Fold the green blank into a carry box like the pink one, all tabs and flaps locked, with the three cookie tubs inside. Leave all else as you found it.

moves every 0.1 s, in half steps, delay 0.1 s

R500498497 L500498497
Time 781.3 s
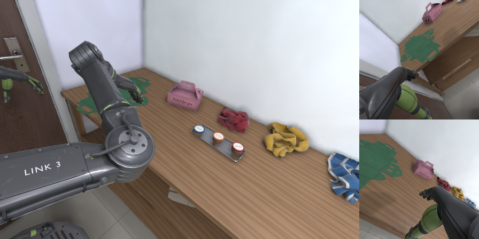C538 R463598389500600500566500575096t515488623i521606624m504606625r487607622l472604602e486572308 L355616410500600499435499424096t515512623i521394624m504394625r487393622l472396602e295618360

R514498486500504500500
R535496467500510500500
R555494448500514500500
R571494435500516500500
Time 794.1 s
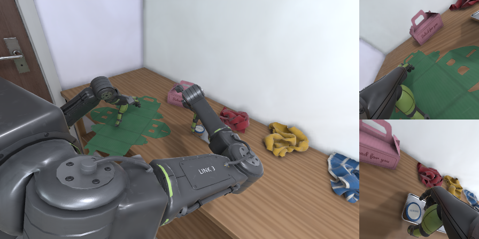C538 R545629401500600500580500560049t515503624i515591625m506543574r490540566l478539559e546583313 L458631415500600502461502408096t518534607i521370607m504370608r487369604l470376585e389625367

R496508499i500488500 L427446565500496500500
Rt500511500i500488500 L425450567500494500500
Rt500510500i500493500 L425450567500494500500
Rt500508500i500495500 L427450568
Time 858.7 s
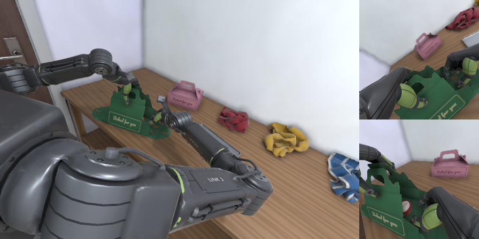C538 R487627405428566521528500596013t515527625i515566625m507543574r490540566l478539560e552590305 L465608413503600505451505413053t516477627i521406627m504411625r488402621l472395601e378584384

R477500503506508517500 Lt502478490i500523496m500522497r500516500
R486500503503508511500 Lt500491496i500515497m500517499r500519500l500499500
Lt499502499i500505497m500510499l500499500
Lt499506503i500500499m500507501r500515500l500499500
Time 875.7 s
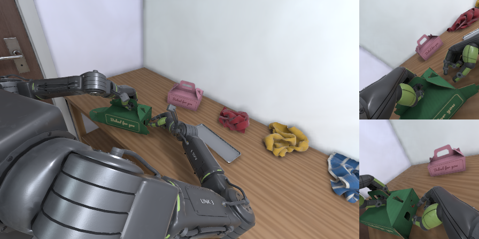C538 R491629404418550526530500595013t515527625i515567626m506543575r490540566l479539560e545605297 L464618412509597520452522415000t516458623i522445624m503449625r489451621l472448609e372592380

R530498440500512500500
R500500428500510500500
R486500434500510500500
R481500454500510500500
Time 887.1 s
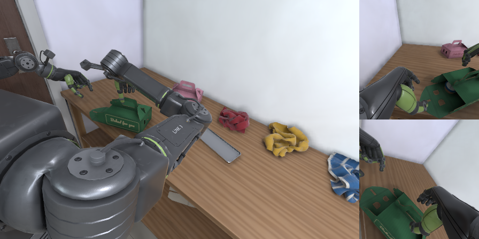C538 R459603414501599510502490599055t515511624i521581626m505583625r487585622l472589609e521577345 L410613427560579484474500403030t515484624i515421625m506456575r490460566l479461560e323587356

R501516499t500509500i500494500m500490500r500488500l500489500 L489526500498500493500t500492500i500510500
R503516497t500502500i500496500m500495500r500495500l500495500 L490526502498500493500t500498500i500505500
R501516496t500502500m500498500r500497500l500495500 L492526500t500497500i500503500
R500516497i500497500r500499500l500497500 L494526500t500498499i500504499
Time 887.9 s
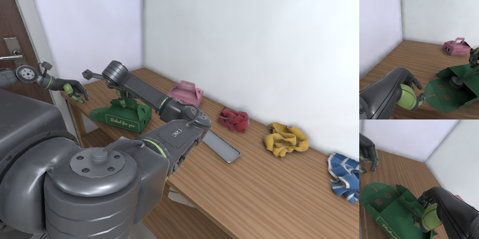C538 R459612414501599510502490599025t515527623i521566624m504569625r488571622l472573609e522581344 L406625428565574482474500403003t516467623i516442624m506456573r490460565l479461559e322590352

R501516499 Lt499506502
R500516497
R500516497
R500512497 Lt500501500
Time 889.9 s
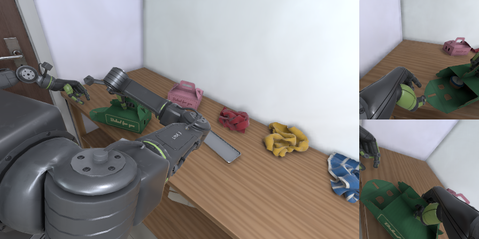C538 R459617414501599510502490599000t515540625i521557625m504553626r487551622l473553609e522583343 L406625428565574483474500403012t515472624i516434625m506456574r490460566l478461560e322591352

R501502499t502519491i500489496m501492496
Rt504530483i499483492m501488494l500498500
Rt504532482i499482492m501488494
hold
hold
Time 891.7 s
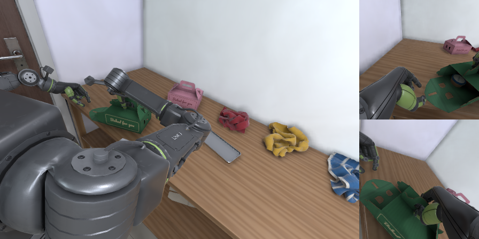C538 R459617414499599511503489599000t518542623i523555625m507551625r487549622l473550609e523584342 L406630428565574482474500404012t515472624i516434625m506456574r490460566l478461560e323593352

R514488494503500511500e518510484 L504518496
R513488495505500513500e517512483 L503516497
R511488494503500511500e515510484 L506512497499500499500
R507492496502500507500 L518506493
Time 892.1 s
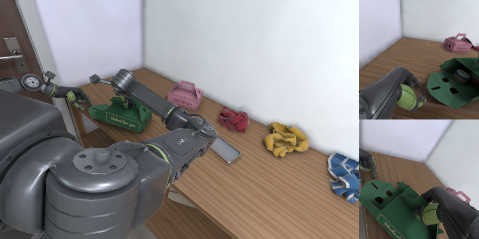C538 R461615413490599514504487599000t517542623i523555625m506551625r487549622l473550609e527586339 L407635428565574482473500404012t515472624i516434625m506456574r490460566l478461560e324595351

L532502489
L539496488
R500498497 L536496488
R494502500498500496500 L522496491
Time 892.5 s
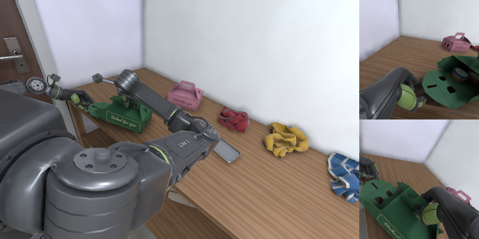C538 R462615413488598514504486599000t517542623i523555625m506551625r487549622l473550609e528587337 L412636426566573481473499404012t515472624i516434625m506456574r490460566l478461560e327597353

R490506502497500492500t502530484
R487508502497500489500
R489508500497498489500
R492506500497500489500
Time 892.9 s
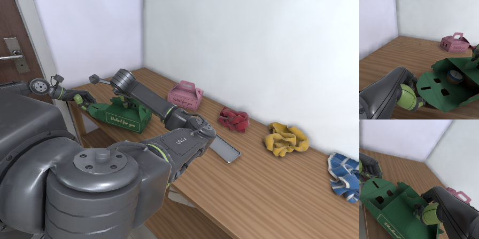C538 R460616414493599512503488599000t517542623i523555625m506551625r487549622l473550609e525586340 L415636426566573481473499404012t515472624i516434625m506456574r490460566l478461560e328598353

R494504500498500490500
R499502499500500494500
R500500497499500499500
hold
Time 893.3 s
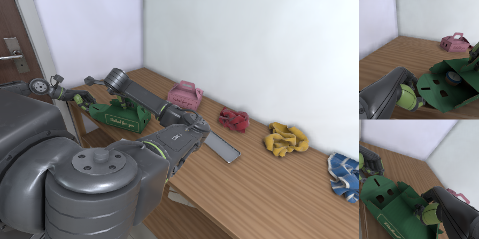C538 R459617414500599511502489599000t517542623i523555625m506551625r487549622l473550609e522585342 L415636426566573481473499404012t515473624i516434625m506456574r490460566l478461560e328598353

hold
L498488496500498494500
L494476494498498490500
L501462493497498486500
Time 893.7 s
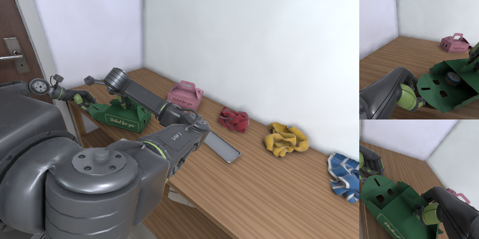C538 R459617414500599510502490599000t517542623i523555625m506551625r487549622l473550609e521584343 L415635425567572482474500403012t515473624i516434625m506456574r490460566l478461560e327598353

L513452493495500482500
L522450491494500480500
L531450491494500480500
L539454488495500479500e509504508
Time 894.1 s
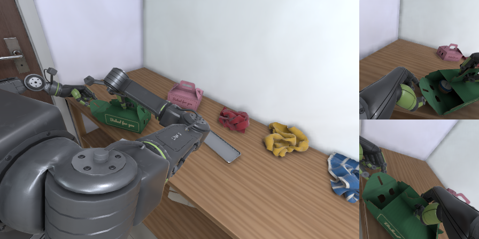C538 R459617414500599510502490599000t517542623i523555625m506551625r487549622l473550609e521584343 L417625424576562480475500403012t515473624i516434625m506456574r490460566l478461560e326597352

L542460485495500479500
L542468485494502480500
L544474486494500480500
L544482486495500482500
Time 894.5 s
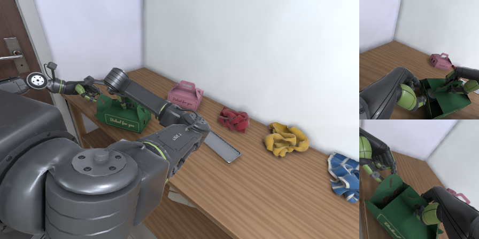C538 R459617414500599510502490599000t517542623i523555625m506551625r487549622l473550609e521585343 L425617422584550478475500403012t515473624i516434625m506456574r490460566l478461560e329599353

L542488485497500483500
L536494488494500483500
L534496488494500483500
L528498491498500490500
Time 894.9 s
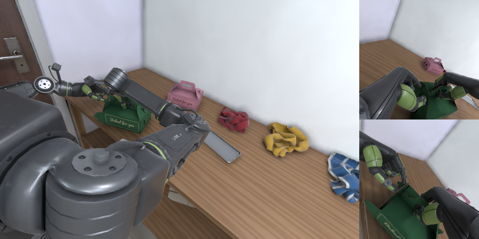C538 R459617414500599510502490599000t517542623i523555625m506551625r487549622l473550609e521585343 L435614420590535476475500403012t515473624i516434625m506456574r490460566l478461560e333604353

L521498492
L518500493i499500500
L520504491
L518506493
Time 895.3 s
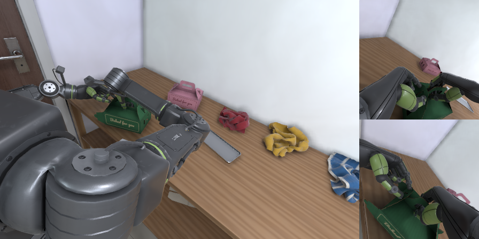C538 R459617414500599510502490599000t517542623i523555625m506551625r487549622l473550609e521585343 L440614418592531476475500403012t515473624i515434625m506456574r490460566l478461560e336607353

L515506493
L511504494i500499500
hold
hold
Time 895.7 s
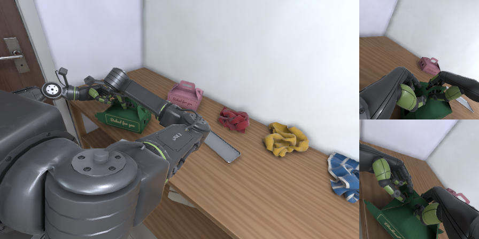C538 R459617414500599510503490599000t517542623i523555625m506551625r487549622l473550609e522585343 L443614418592531476475500403012t515473624i515434625m506456574r490460566l478461560e338608354

Rt503529484i497482491m499487493
L503502497
R499502499 L477502503502496504500
R500504497i503485493 L449502510502492510500i499498500
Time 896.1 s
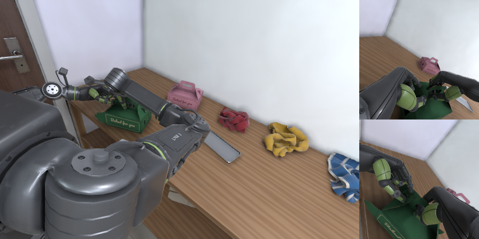C538 R459617414500599510502490599000t517542623i517553624m506551625r487549622l473550609e522585343 L442615418592531476475500403012t515473624i515434625m506456574r490460566l478461560e338608354

L428496517502490510500i500499500
L426498523502490510500
L447518535502490510500i500501500
L473536549503490511500
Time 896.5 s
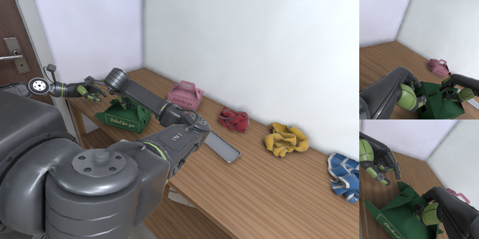C538 R459617414500599510502490599000t518542623i521554624m507551625r487549622l473550609e522585343 L427616423591539483482499402013t515473624i515433625m506456574r490460566l479461560e329602351

L498546557503492511500
L514548558503492511500
L517542546503490511500
L518530534502490510500
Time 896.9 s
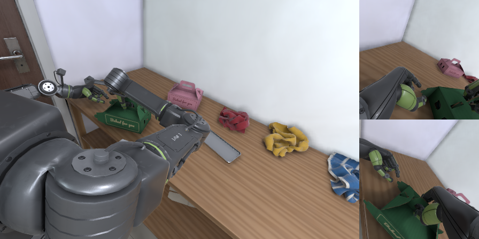C538 R459617414500599510502490599000t518542623i521554624m507551625r487549622l473550609e522585343 L427627435588546490488500401012t515473624i515434625m506456574r490460566l478461560e335605354

L536516509502492507500
L552506486502498504500
L525500471500504500500e500500500
L488498464500508500500e471488489
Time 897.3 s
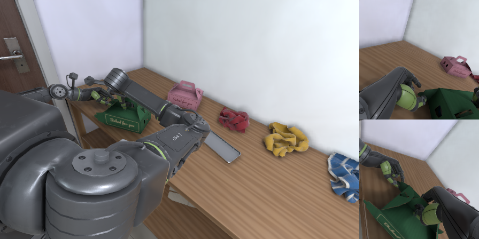C538 R459617414500599510502490599000t518542623i521554624m507551625r487549622l473550609e522585343 L435631436586550492491500400012t515473624i515434625m506456574r490460566l479461560e342607358

L475498460500510500500
Rt501529485m498487493 L486500456500512500500
L499498458500512500500
L508498460500512500500
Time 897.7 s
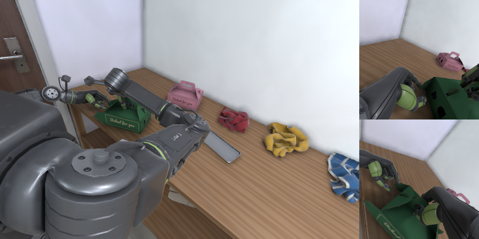C538 R459617414500599510502490599000t518542623i521554624m506551625r487549622l473550609e522585343 L431631427586550486484500401013t515473624i515434625m506456574r490460566l479461560e335605354

L513498466500512500500
L519498471500512500500
L521498475
L518496481
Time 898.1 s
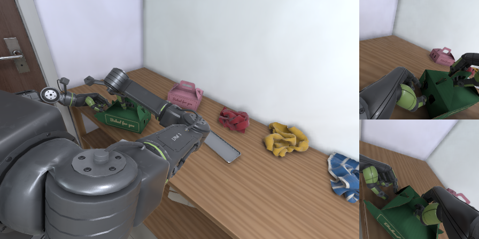C538 R459618414500599510502490599000t518542623i521554624m506551625r487549622l473550609e522585343 L434631420584550479476500403013t515473624i515434625m506456574r490460566l479461560e334605353

L517498485
L515498493
L511498497
Li500499500
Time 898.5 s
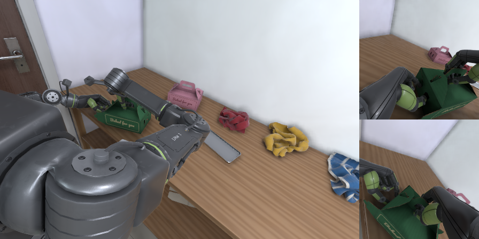C538 R459618414500599510502490599000t518542623i521554624m506551625r487549622l473550609e522585343 L437631418584550479476500403012t515473624i515435625m506456574r490460566l479461560e335606353

hold
hold
R500506497 L477494503500496500500i500498501
L451492508500492500500
L432494504500490500500
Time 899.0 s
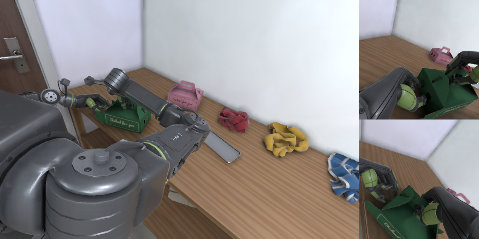C538 R459618414500599511502489599000t518542623i521554624m506551625r487549622l473550609e522585343 L433630419584550481478500402013t515473624i515433626m506456574r490460566l479461560e334605352

Rt500529485 L430496489500488500500
L445498462500488500500i500501500
L465500439500488500500
L480500437500490500500
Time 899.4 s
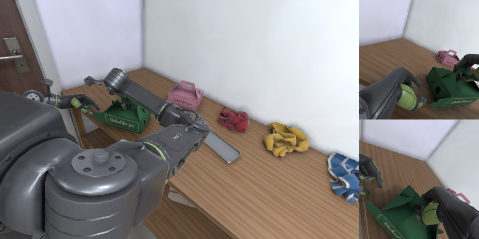C538 R459618414500599510502489599000t517542623i521554624m506551625r487549622l473550609e522585343 L421630416586550487486500401013t515473624i515433626m506456574r490460566l479461560e323599345

L495500448500492500500
L526502467499494499500
L552502483
L537498510500498500500
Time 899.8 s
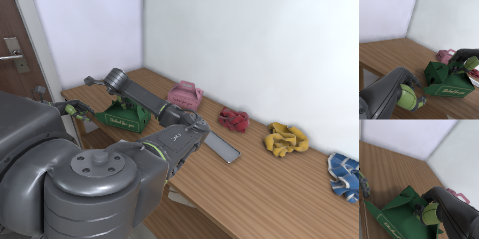C538 R459618414500599511502489599000t517542623i521554624m506551625r487549622l473550609e522585343 L422631405587550493493499400012t515473624i515434626m506456574r490460566l479461560e320602335

L509498534501498501500
L501498542501498501500
L509498542500496500500
L522498535500496500500
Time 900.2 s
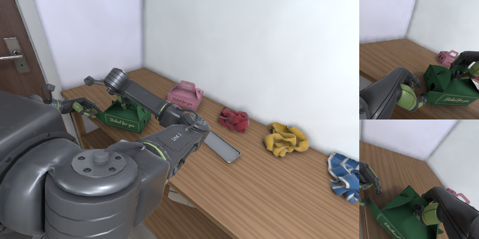C538 R459618414500599511502489599000t517542623i521554624m506551625r487549622l473550609e521585343 L425631412586550495494500400013t515473624i515434626m506456574r490460566l479461560e326607339

L529496528500496500500
L530498521500496500500
Rt499528486i499485493 L531498513
L528498508501498501500
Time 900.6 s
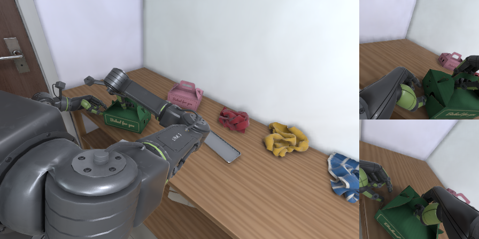C538 R459618414500599511502489599000t517542623i521554624m506551625r487549622l473550609e521585343 L430631418587550497497499400013t515473624i515434626m506456574r490460566l479461560e333612343

L524498504
L520496500
R500508497t499529485i497486493 L517498497
hold
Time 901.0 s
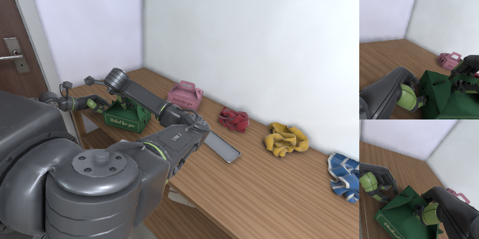C538 R459617414500599510503490599000t517542623i523554624m506550625r487549622l473550609e521585343 L435631420586550498497500400013t515473624i515434626m506456574r490460566l479461560e338615344

hold
Ri499484493 L503498497
hold
R501506499t499522490i500488495m500490494 L501498499t502502501
Rt499508497i500496498m500496498 L490496502503506506500
R501504499t500499500i500501500m500501500r500501500l500501500 L475492506505512513500t502503501
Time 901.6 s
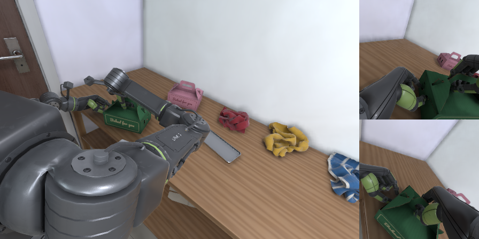C538 R459617414500599510502490599000t517542623i521554624m507551625r487549622l473550609e521585343 L436631419586551497497500400011t515471624i515434626m506456574r490460566l479461560e339616344

R500500497t500497500i499503500m500503500r500504500l500504500 L462486511503514517500
R501494499t500499500i500501500m500501500r500502500l500502500 L456482511503514517500t499500500e458438529
R501478499t500498500i500502500m500502500r500503500l500503500 L453474505505514515500
R503456497t499490500i500510500m500509500r500514500l500513500 L452466501505514515500t499504499i500495499
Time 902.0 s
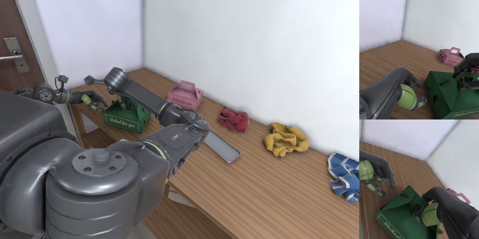C538 R459617414500600510502490599001t517539624i520556624m506553625r487552622l473553609e521584343 L427628422579561490486502401013t516474625i515434626m506456574r490460566l479461560e331605350

R501434496t498486500i500513501m500514501l500514500 L457458495503516517500t500516500i500484500
R501418496t498492501i500506501m499508500r500510500l500510500 L462454491503516517500t500527500i500472500
R503404491501502499500t499486501i501513501m499509500r500515500l501512500e496454516 L463452490505514515500t500531499i500469499
R505398486504504498500t499478501i501522500m498520500r500519500l499523500e495456514 L466454489505514515500t500523499
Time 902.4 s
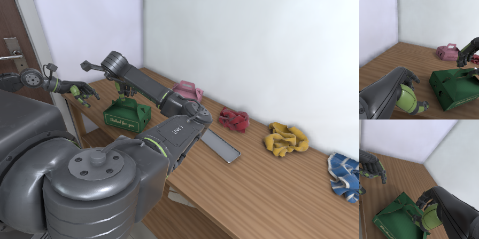C538 R459602414500599510503490599023t515528624i520567625m506564625r487565622l472566609e522577345 L417620421569570483475502403043t515492625i515413626m506456574r490460566l479461560e324593352

R508410477504506498500t500468500i500533500m499529501r500529500l500532495 L473458491503516517500t500515498i500487498
R508434474504508498500t500471499i500527499m499535500r500531500l499527493 L477464492503514517500
R507464484t500480498r500523499l500516493 L481470493505514515500
R504488493501502501500t500489498i500508498m500514499r500513499l500508496 L487476493503514514500
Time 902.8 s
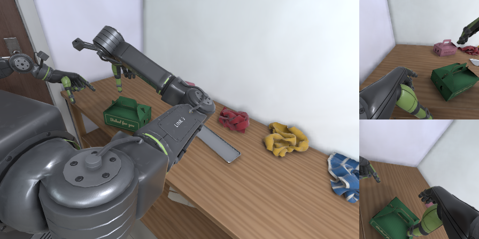C538 R460585410502599514507486599089t515495625i521601625m504598626r487599623l472599605e522568347 L411612419558579478464501407071t515512623i515395624m506456574r490460566l479461560e320586353

Ri500504499 L494486497502508510500
hold
hold
hold
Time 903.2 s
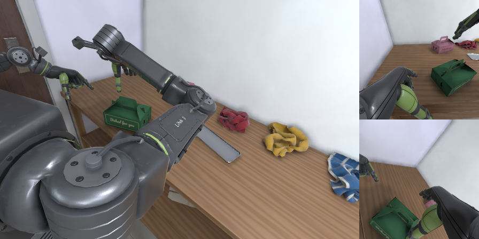C538 R460584410501599514508486599096t515488623i521606624m504606626r487607622l472604602e522568347 L409610419552582476459500409072t515512623i515394624m506456574r490460566l479461560e321584355

hold
hold
R503498497
hold
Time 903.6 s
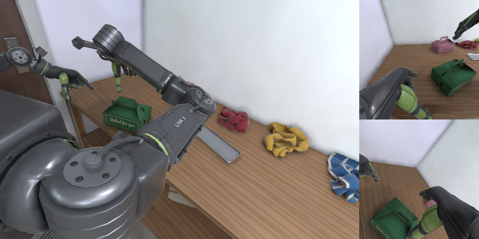C538 R460584410501599514508486599096t515487623i521606624m504606626r487607622l472604602e522568347 L409610418552582476459500409072t515512623i515394624m506456574r490460566l479461560e321584355

R503498497
hold
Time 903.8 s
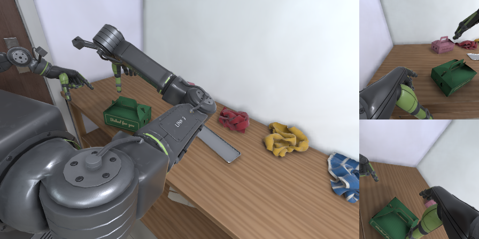C538 R460584410501599514508486599096t515487623i521606624m504606626r487607622l472604602e522568347 L409610419552582476459500409072t515512623i515394624m506456574r490460566l479461560e321584355

hold
hold
hold
hold
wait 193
done
